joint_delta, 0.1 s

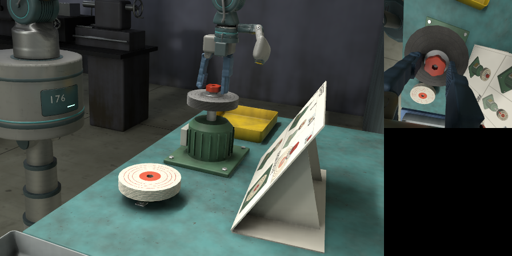R joints -14 52 67 0 60 88, 709 165 219, 1 0 -100, 96 27 1, 55. Torso joints 338. Camera 1328 -778 489, -57 75 -33, 78 62 5

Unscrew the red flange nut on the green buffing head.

R511492516500489804500
